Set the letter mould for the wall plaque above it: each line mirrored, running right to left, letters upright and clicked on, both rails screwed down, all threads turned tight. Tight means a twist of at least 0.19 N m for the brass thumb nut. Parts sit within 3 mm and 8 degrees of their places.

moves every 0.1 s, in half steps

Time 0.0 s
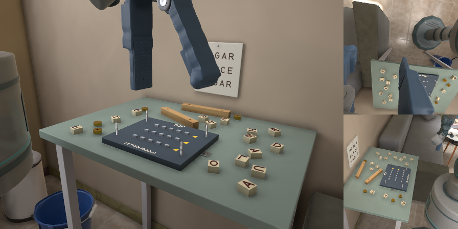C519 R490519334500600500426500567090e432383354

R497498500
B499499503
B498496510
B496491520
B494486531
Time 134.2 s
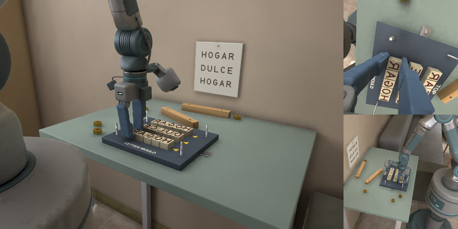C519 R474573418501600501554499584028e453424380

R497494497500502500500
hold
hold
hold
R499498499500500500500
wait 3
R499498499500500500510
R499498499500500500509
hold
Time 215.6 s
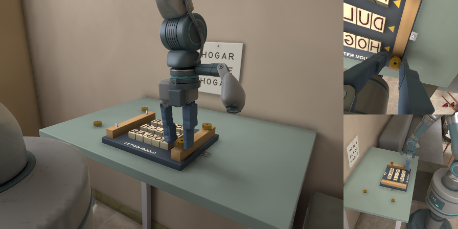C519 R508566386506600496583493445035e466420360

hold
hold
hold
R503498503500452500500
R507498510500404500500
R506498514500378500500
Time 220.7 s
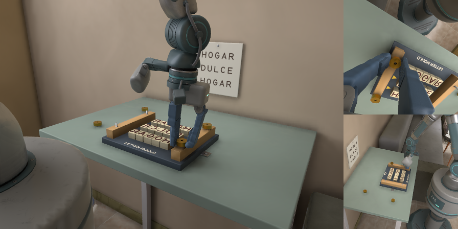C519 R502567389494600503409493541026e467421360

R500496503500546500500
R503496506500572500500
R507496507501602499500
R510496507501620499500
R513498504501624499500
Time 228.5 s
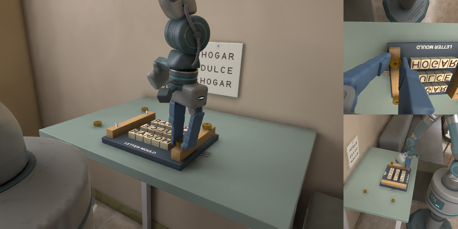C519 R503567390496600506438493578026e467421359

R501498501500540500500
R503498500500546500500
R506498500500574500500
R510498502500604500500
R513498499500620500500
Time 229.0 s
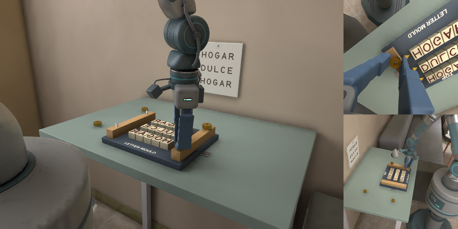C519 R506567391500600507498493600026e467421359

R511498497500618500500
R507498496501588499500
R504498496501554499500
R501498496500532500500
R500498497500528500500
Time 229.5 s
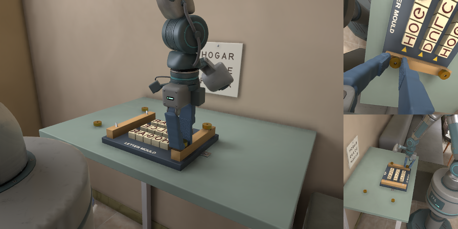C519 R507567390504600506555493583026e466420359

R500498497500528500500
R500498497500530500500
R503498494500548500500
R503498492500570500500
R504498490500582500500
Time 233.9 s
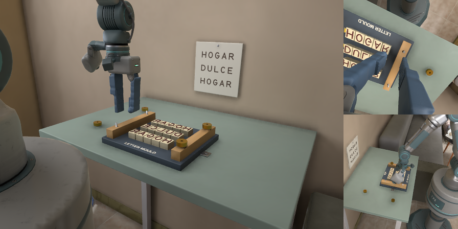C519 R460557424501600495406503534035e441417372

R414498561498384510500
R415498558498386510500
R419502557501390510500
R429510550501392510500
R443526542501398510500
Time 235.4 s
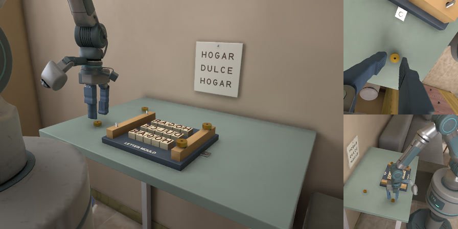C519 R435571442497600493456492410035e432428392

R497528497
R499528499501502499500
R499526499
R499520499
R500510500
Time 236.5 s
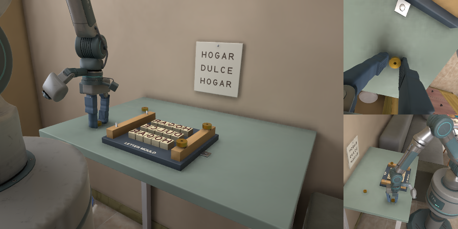C519 R435578442497600493456493411026e432432398

hold
hold
hold
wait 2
R506482497500488500500
R517464497501472501500
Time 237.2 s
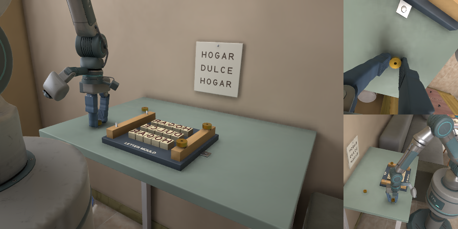C519 R436576442498600493461493408026e432432397

R544434499503446500500
R571420501503424500500
R599430504501414499500
R615458503500412497500
R622482504500412497500
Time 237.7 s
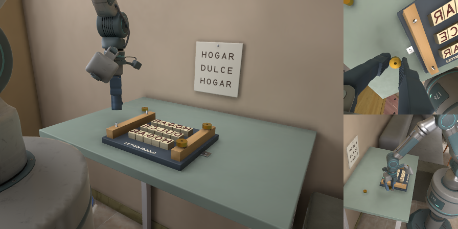C519 R458562443501600494527494404026e439425387

R620494503501412496500
R609498503501410496500
R591498501499412496500
R559498501499430496500
R531500500499454496500
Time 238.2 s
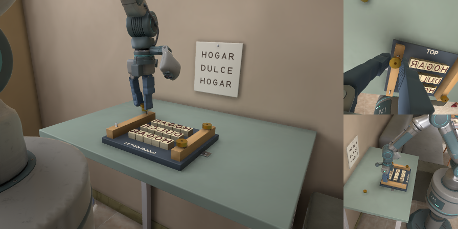C519 R480562444505600496582493443026e450428387

R511498500500478497500
hold
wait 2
R499500499
R501504499
R503508500
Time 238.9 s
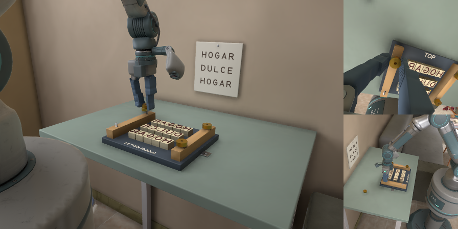C519 R481562445506600496585493448026e451429388

R501510499
R499510499
R497508497
R497508497
R499510499
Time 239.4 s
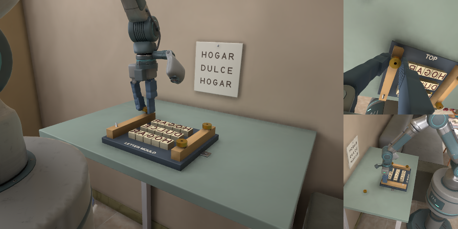C519 R481565445506600496585493448026e451430390

hold
R500502497
R499496499
hold
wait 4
R496498493501546499500
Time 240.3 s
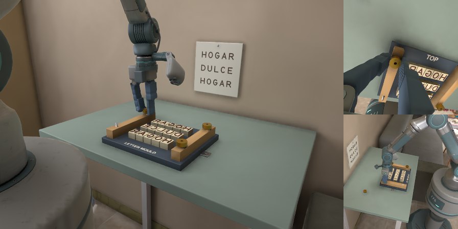C519 R481566445506600496585493448026e452431390

R493498490501592499500
R489498489501616499500
R487498493500616500500
R486498494500616500500
R486498497500616500500
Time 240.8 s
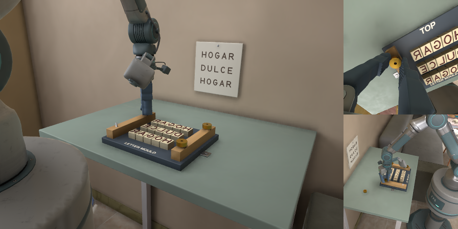C519 R479566443502600493511493401026e452431390

R486498500499616501500
R487498501499612501500
R491498503500588500500
R493498501500560500500
R496498501500542500500
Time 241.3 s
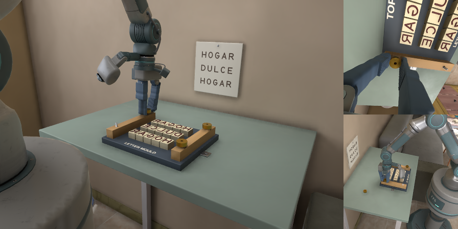C519 R476566444496600494434493425026e452431391

R497498500500538500500
R497498500500538500500
R496498501500544500500
R496498504501568501500
R497498508501596501500
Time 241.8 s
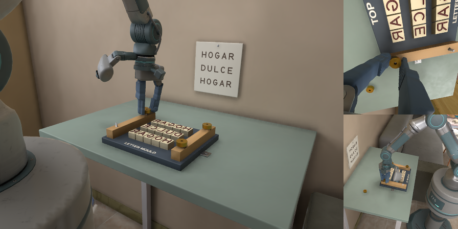C519 R475566445494600496410493458026e453431390

R498498510500614500500
R500498511500612500500
R501498507501586501500
R501498504501558501500
R501498501501542501500
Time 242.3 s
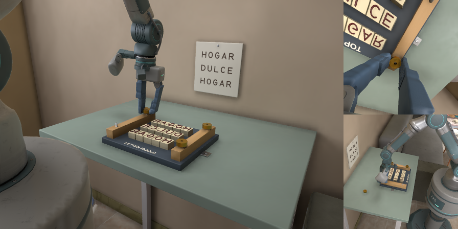C519 R475566448493600501407493536026e453431390

R501498501501540501500
R501498501501538501500
R501498501501544501500
R506498503501568501500
R510498504500596500500
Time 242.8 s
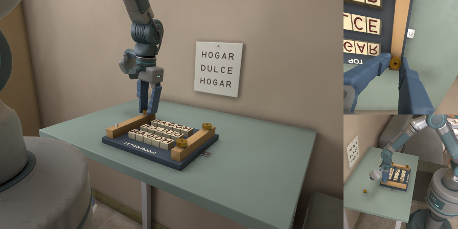C519 R476566449494600504430493571025e453431390

R511498503500612500500
R513498502501616499500
R513498499501616499500
R513498496501618499500
R513498493501618499500
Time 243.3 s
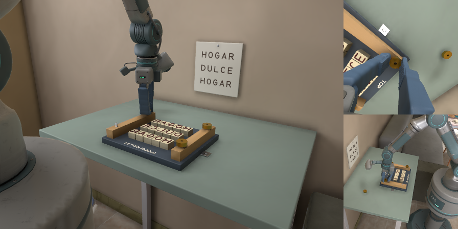C519 R479566450501600507523493597026e453430389

R513498490501616499500
R510498487501616499500
R509498486500616500500
R504498484500616500500
R504498484499612499500
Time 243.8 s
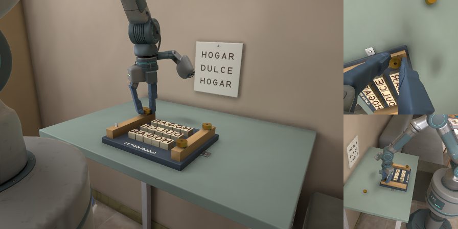C519 R482567448506600503595493531026e452430389

R502498487499584499500
R500498492499550499510
R500498494499520499509
hold
R499496499500500500500
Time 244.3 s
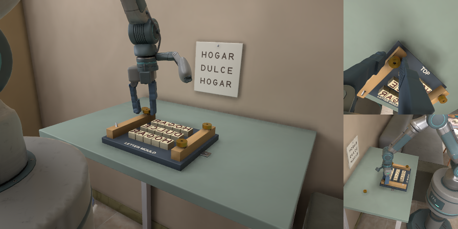C519 R482567446508600500599492489035e452430390

hold
hold
hold
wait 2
R500496506500452500500
R500496514500404500500
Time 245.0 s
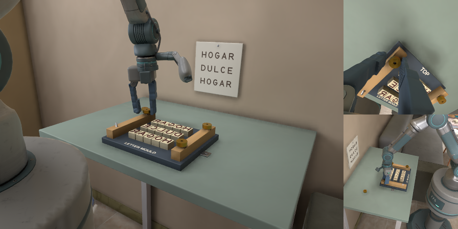C519 R482566447507600500600493499035e452430390

R497496517500378500500
R491496514500376500500
R487496510501374499500
R486496508503376500500
R483498505501376501500
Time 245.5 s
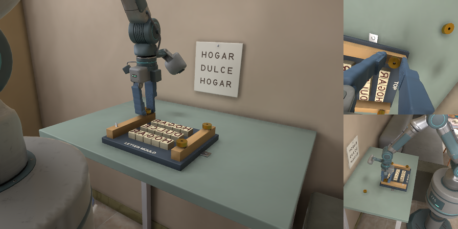C519 R480566450504600506547493588035e452430390

R483498503501376501500
R482498498500376500500
R482496493500376500500
R482496490500376500500
R485496487501376501500
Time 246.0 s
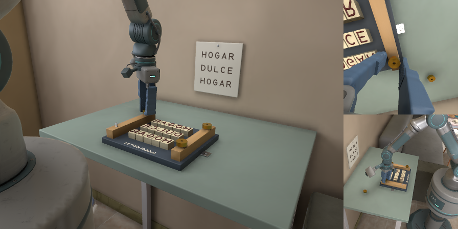C519 R476566450496600505445494583035e452430390

R487498484501376501500
R490498482499376501500
R493498482499376501500
R497496480500376500500
R502498479500376500500
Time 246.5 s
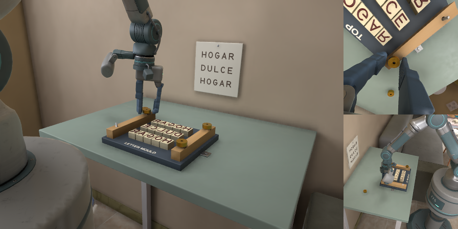C519 R474566446493600499401493489035e452431390

R506498480500376500500
R509498483500376500500
R511496486500376500500
R514496489499376499500
R516498493499376499500
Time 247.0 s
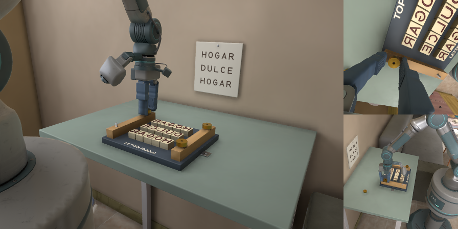C519 R477566443498600493464493407035e452431390

R516498496499376499500
R516498499500376500500
R514496503500376500500
R513498507501384499500
R508498509501414499500
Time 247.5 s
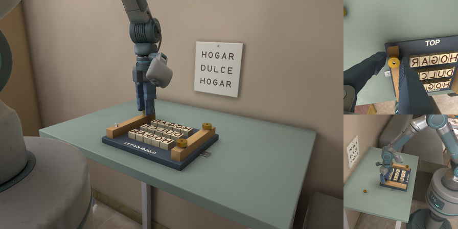C519 R481566444505600495564493424035e452431390

R501498504500448497480
R499496501500478497500
R497496500
hold
hold
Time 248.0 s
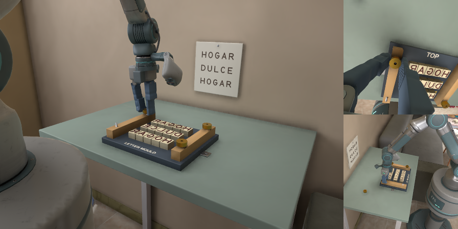C519 R481566445507600496580492441026e451431390

R500496497501500501500
hold
hold
R494496494501550501500
R490496490501598501500
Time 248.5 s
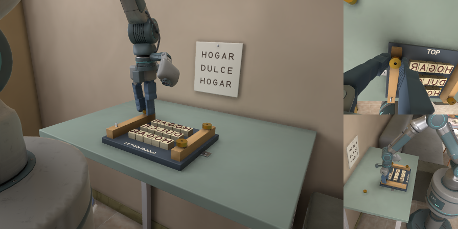C519 R481566444506600495566492426026e452431390

R486496491500624500500
R485496493500624500500
R484496496501624501500
R484496498501618501500
R489496500501592501500
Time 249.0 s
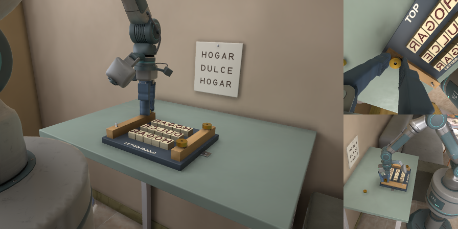C519 R477567444499600493468492406026e452431391

R492496500500562500500
R494496500500544500500
R494496500500540500500
R494496500500542500500
R496496501500546500500
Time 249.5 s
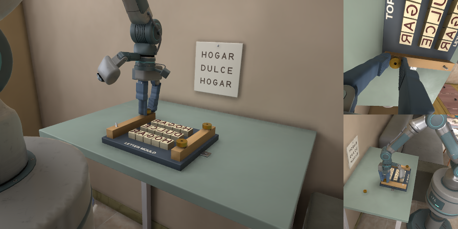C519 R476567444496600494433492426026e452431391

R493496504500572500500
R493496507501598499500
R493496507500588500500
R496496504500562500500
R497496503500544500500
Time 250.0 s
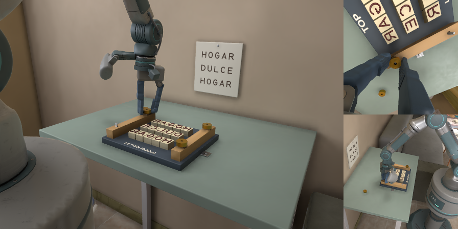C519 R475567446493600497402493482026e453431390

R497496503500540500500
R499496501501540499500
R499496504501546499500
R500496506500574500500
R503496509500598500500
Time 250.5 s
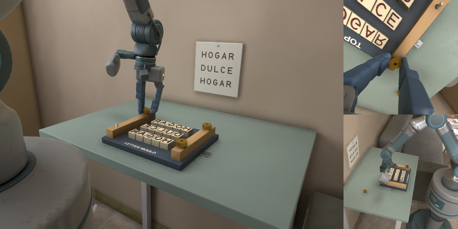C519 R475567448493600501405493531026e453431390

R503496509500588500500
R501496504501562499500
R501496501501544499500
R501496501500540500500
R501496501500540500500
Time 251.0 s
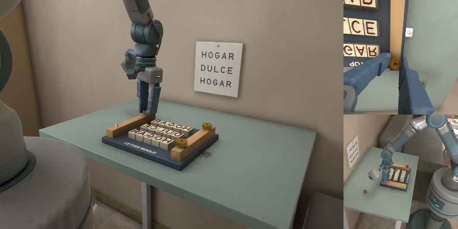C519 R476567449495600504432493573026e453431390

R501496501500546500500
R506496503500574500500
R510496502500604500500
R513496502501620499500
R513496499501618499500
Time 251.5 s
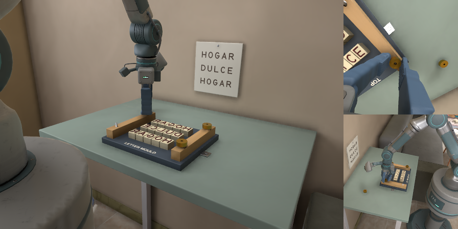C519 R479567450500600507504493600026e453430389

R510496496500592500500
R506496497500562500500
R504496496500544500500
R504496496500542500500
R503496494500542500500
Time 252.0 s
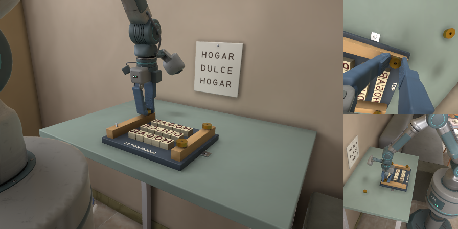C519 R480567450503600506554493584026e452430389

R503496494500546500500
R506496492499572499500
R506496489499602499500
R506496486500620500500
R503496486500618500500
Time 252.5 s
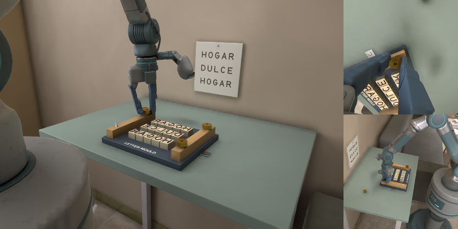C519 R482567448507600502597493522026e452430390

R502496487500588500500
R500496492500552500510
R499496496499522499509
hold
R497498497500500500500
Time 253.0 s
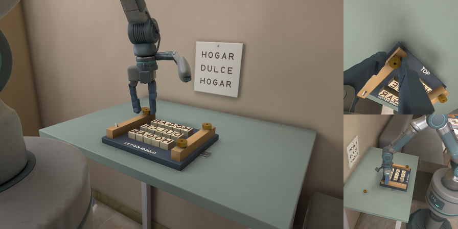C519 R482566446508600499599492488035e451430390

hold
hold
R499496499
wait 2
R500498506500452500500
R501496513500404500500
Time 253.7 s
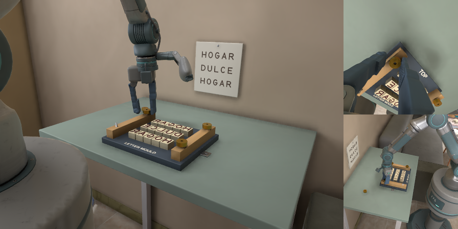C519 R482567447507600501599493509035e452430390

R498496516500376500500
R493496513500376500500
R487498510500376500500
R486498508503376500500
R483498505503376500500
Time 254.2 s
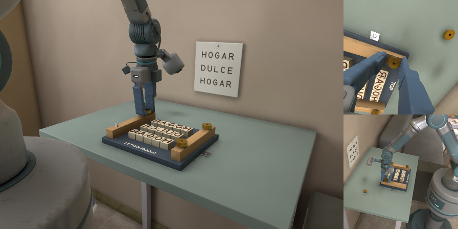C519 R480567451503600506538493592035e452431390

R482496501501376501500
R482496498500376500500
R482498496500376500500
R482498490501376501500
R485498487501374501500
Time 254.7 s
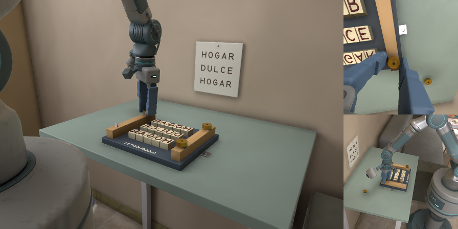C519 R476567450495600505436493577035e452431390

R487496484500376500500
R489496483500376500500
R493496482499376501500
R499498479499376501500
R503498480500376500500
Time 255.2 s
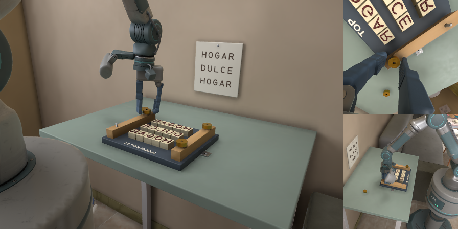C519 R474566446493600498402493479035e452431390

R504498482500376500500
R509496483500376500500
R511498486499376499500
R514498489499376499500
R514498492499376499500
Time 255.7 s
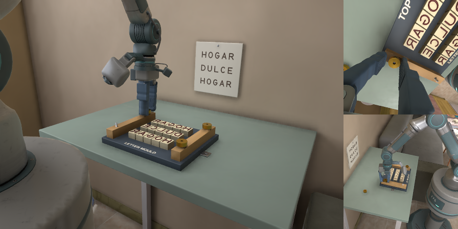C519 R477566443499600493473493404035e452431390

R516496496500376500500
R516496499500376500500
R517498503500376500500
R514498506501384499500
R507498507501414499500
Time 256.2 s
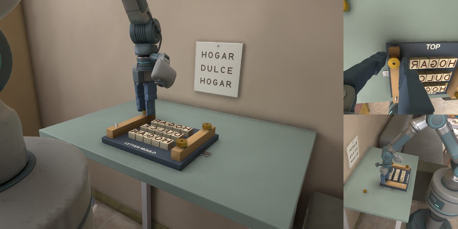C519 R481567444505600495570493429035e452431390

R500496506500450497480
R497498503500478497500
hold
R499498499
hold
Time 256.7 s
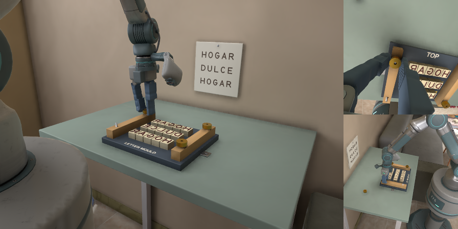C519 R481566445507600496580492441026e451431390

hold
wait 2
R494498494501548501500
R490498490501596501500
R486498491501622501500
R485498493501624501500
